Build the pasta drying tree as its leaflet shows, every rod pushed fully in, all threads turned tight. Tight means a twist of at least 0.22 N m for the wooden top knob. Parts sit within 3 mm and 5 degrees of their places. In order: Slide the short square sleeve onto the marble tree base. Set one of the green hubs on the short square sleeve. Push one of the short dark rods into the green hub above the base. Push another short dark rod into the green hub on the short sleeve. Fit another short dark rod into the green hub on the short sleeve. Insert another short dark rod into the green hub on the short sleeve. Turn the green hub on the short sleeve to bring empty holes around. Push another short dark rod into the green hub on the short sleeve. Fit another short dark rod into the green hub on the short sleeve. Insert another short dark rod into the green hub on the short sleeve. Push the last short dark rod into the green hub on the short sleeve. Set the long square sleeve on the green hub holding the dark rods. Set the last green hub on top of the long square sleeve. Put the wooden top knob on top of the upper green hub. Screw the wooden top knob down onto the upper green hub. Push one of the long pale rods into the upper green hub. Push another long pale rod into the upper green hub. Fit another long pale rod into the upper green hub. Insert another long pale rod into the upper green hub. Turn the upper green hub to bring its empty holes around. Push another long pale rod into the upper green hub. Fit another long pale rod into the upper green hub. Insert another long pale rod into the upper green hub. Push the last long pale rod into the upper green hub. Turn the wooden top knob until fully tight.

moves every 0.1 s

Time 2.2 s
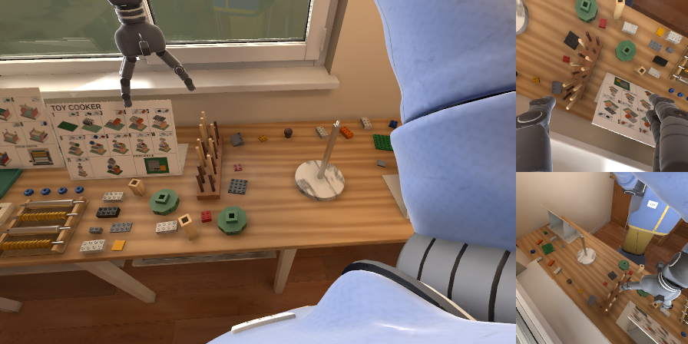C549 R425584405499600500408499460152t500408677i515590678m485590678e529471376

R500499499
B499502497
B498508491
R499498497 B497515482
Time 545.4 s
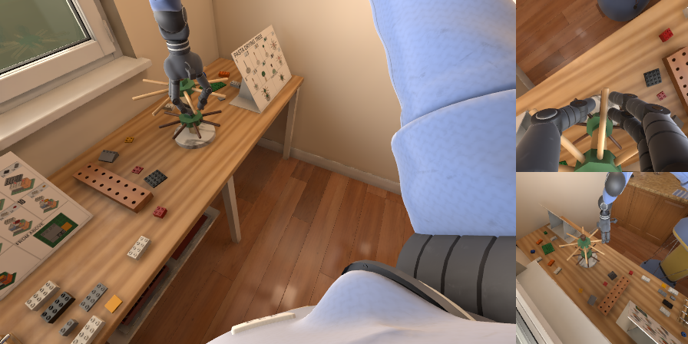C549 R443607420500600500411500454021t500478677i515521678m485521678e542490387

R497498497500502500500
R495499496500504500500e494501500
R496499497
R498498498501501500500
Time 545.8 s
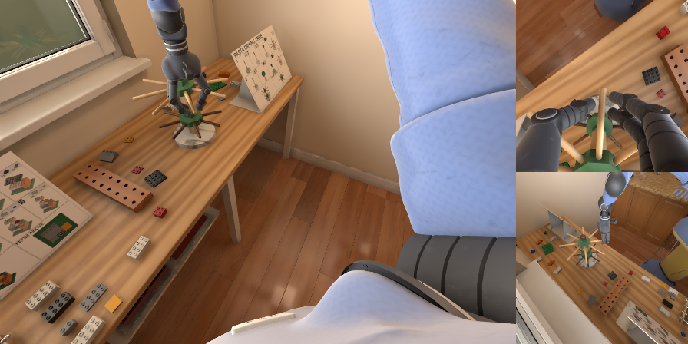C549 R442607420500600500409500457021t500478677i515521678m485521678e541489387

hold
hold
hold
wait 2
R500490499
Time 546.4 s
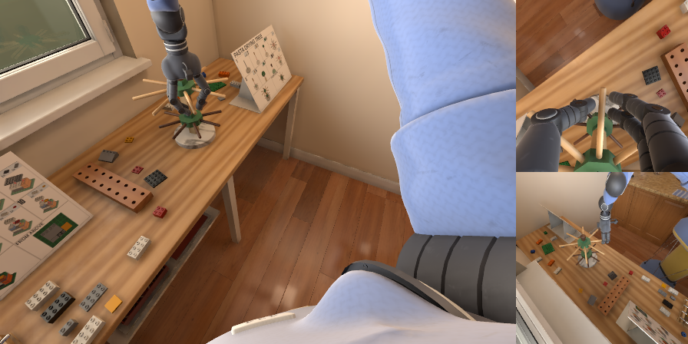C549 R442607420500600500409500458021t500478677i515521678m485521678e541489387

R500481499
R498470498500501500500
R495466498500504500500
R483477498500513500500e482492495
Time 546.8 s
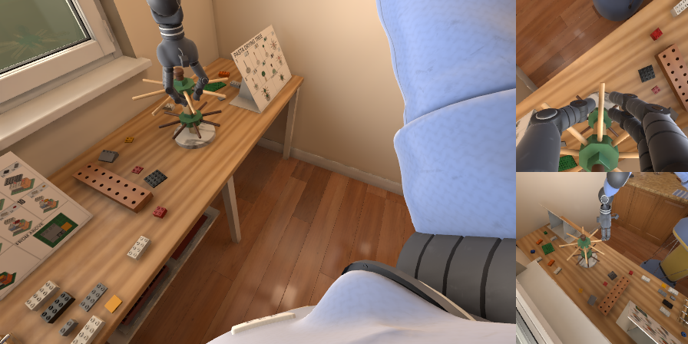C549 R441596420499600500408500460021t500478677i515521678m485521678e542484385

R470493497500523499500e465493493
R463502498500527499500e460500495
R462502497500528500500e464510500
R466502497500527501500e468511500
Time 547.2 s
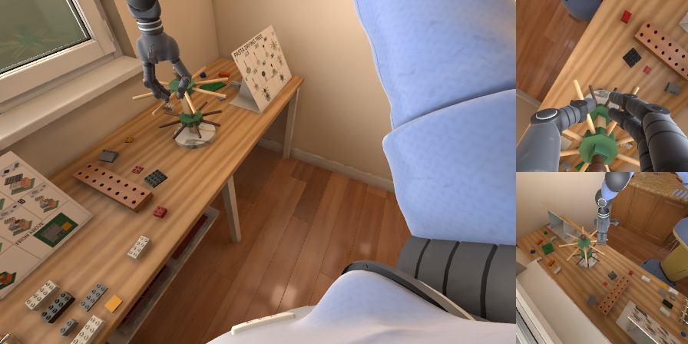C549 R427595419500600499400500497021t500478677i515521678m485521678e527484383

R469502497501525501500e468503495
R474501497501521500500e471503495
R478500497501517500500e477508498
R485504499501511500500
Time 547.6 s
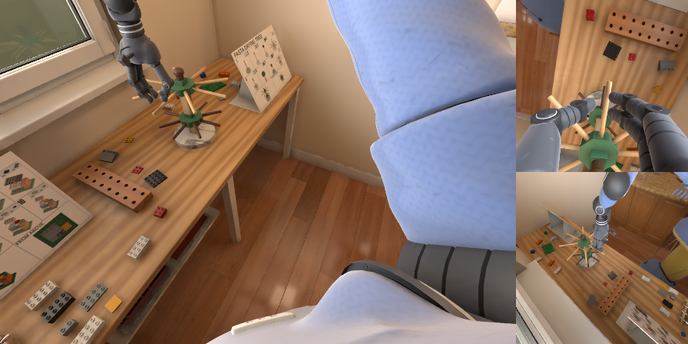C549 R415596419500600500405501530021t500478677i515521678m485521678e515485381

R490507499500507501500
R495506499
R499504499
R500501498
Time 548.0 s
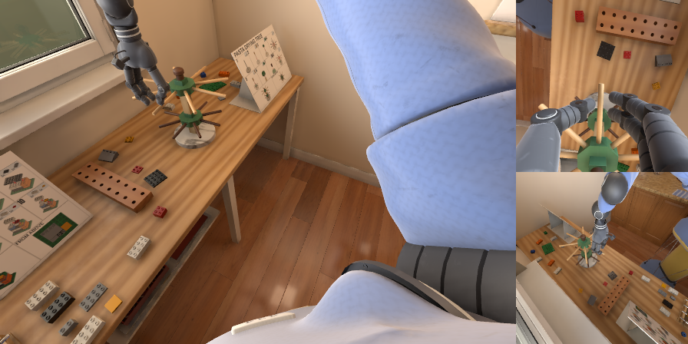C549 R413599419500600499407500536021t500478677i515521678m485521678e513488381

hold
hold
hold
hold
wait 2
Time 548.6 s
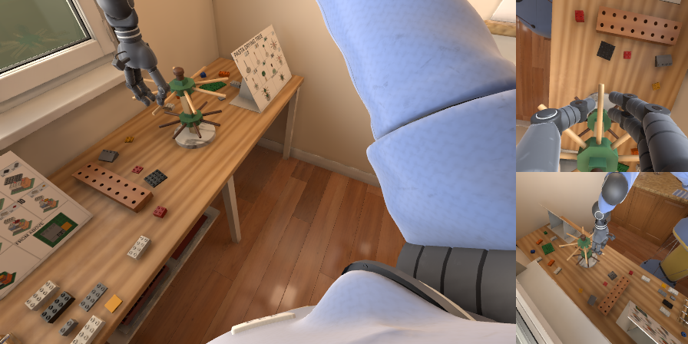C549 R413599419500600500407500536021t500478677i515521678m485521678e513488381

R500504498
R501509498
R501512498
R501512498
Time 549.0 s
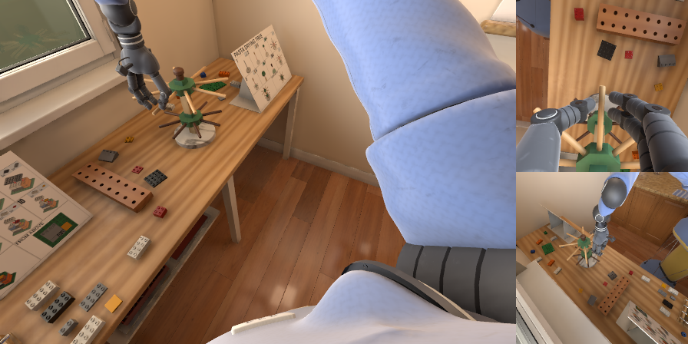C549 R413603419500600499407500536021t500478677i515521678m485521678e514490383

R500511499501500499500
R500508499
R501503497500499500500
R503500497500497500500
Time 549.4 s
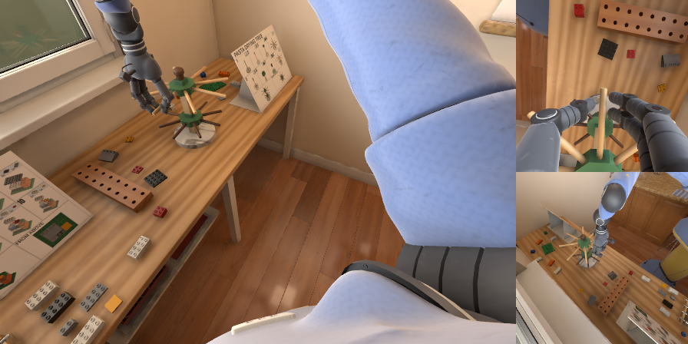C549 R414607418500600500406500535021t500478677i515521678m485521678e514492384

R503498498
R502499498500498500500
R501499498
R501499498500499500500
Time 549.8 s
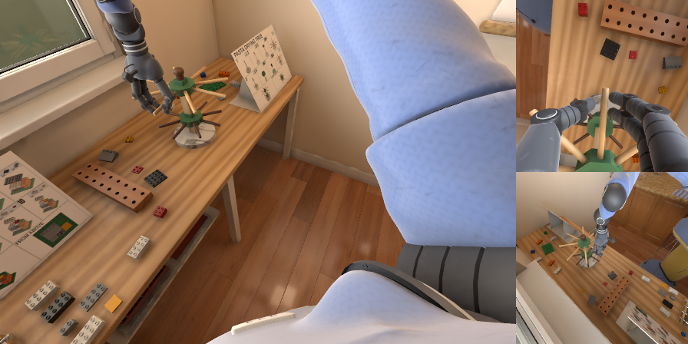C549 R415607418500600500405500532021t500478677i515521678m485521678e515492384

hold
hold
R497498499500502500500
R494498500500504500500e492502499
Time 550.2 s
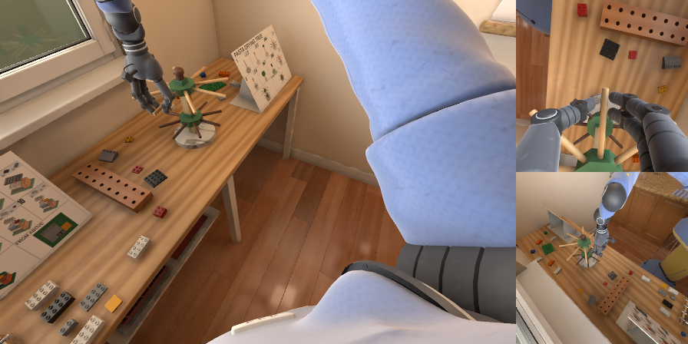C549 R414607418500600500406500534021t500478677i515521678m485521678e515492384

hold
R498499499
hold
hold
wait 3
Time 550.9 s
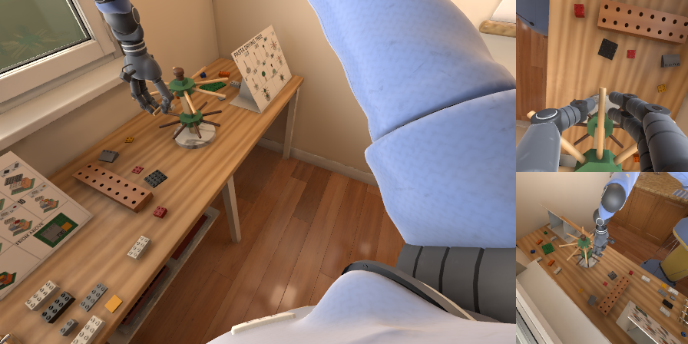C549 R413607419500600500406500535021t500478677i515521678m485521678e513492383

R499491498
R500482498
R500471499
R503465501501502500500
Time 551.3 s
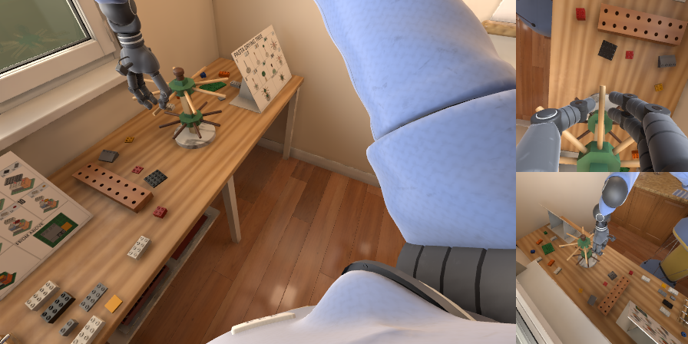C549 R414600418500600500406500535021t500478677i515521678m485521678e514488382

R516464507500508500500e510476490
R530466514500515500500e519473490
R539469521500519500500e526483497
R542475527500521500500e528494503
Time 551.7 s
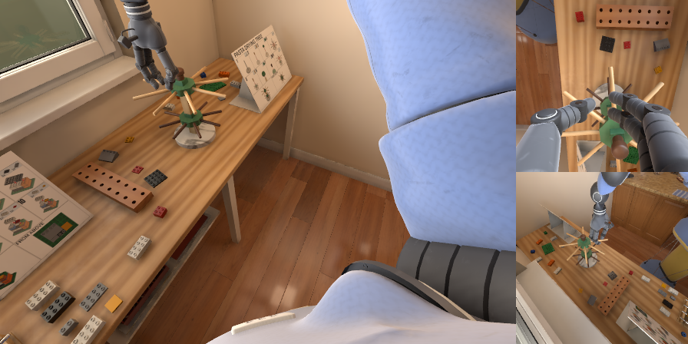C549 R425586425500600500415500552021t500478677i515521678m485521678e524478379

R541483532500521500500e524499504
R540489535500520499500e516495499
R538495538500518499500e511498500
R535500540500517499500e508508506
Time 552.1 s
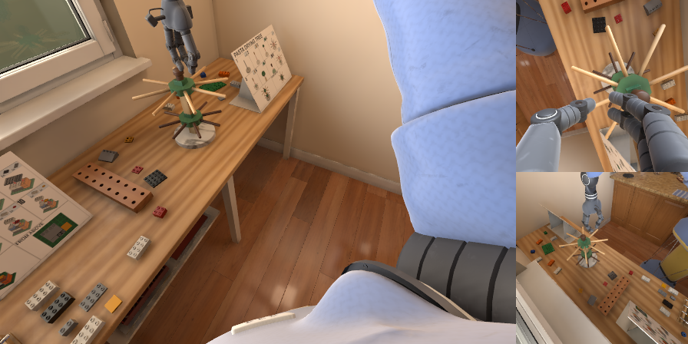C549 R440581438500600500432500573021t500478677i515521678m485521678e533475379

R532508542501516500500e504517511
R528513543501514500500e500521512
R523516540501511500500e494523512
R519517536501509499500e491523511
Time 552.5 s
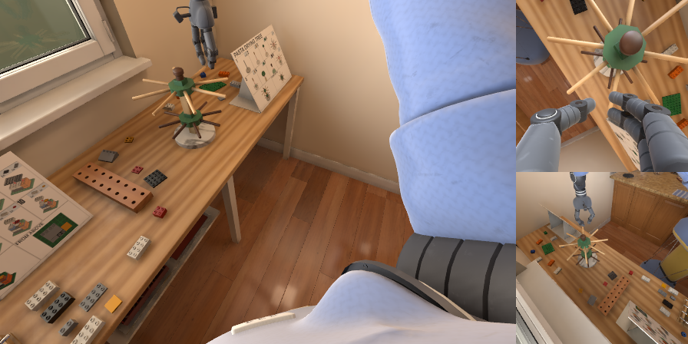C549 R454586457499600499451500587021t500478677i515521678m485521678e535483383

R513520526501507499500e492523510
R508521517501504500500e494520509
R504519508501502500500e496517507
R501514502e497514506
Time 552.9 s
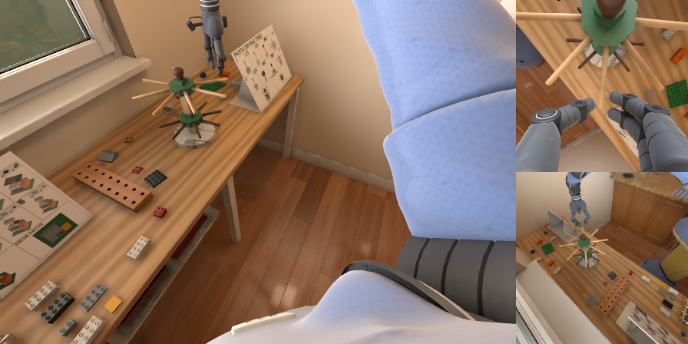C549 R460595468500600499459501591021t500478677i515521678m485521678e533490386

R499509499
R499504499
hold
R500499498
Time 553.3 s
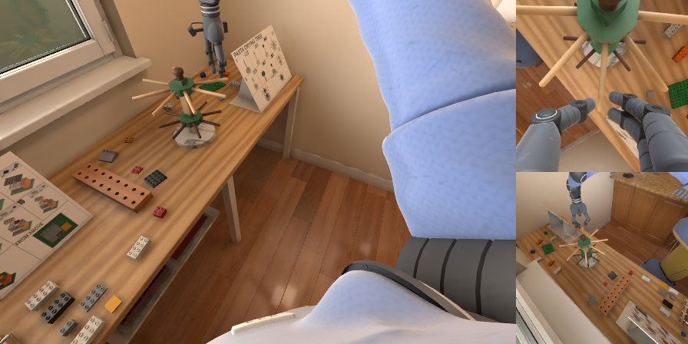C549 R460599469500600500459500591021t500478677i515521678m485521678e533492387

hold
hold
hold
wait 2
R500504498
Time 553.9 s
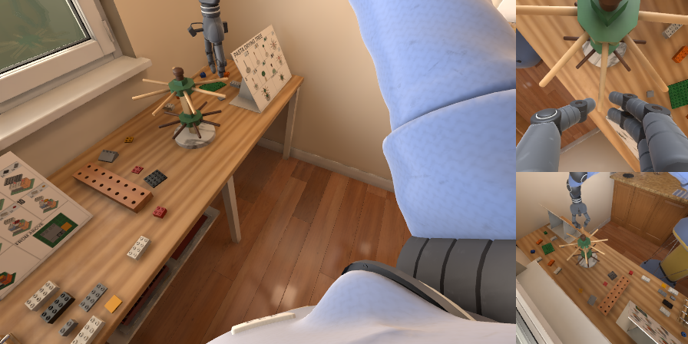C549 R460600469500600500459500591021t500478677i515521678m485521678e534492387

R500509498
R500513498
R500513498
R500511498
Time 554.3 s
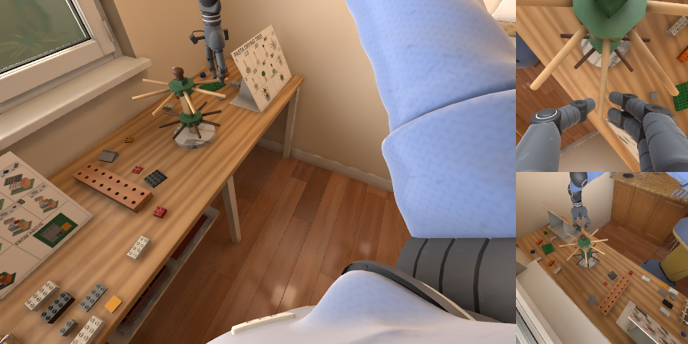C549 R460606469500600500459500591021t500478677i515521678m485521678e535495389

R500507498
R499503500501499500500
R498500501501497500500
R497499502500497500500
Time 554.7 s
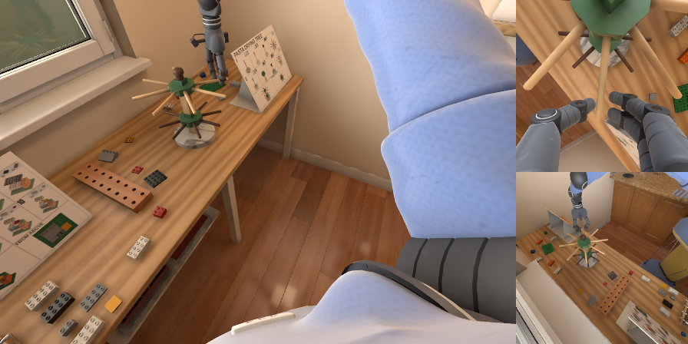C549 R460607469500600500457500590021t500478677i515521678m485521678e534496389

R497499502500497500500
R498498502500497500500
hold
R499498500500499500500
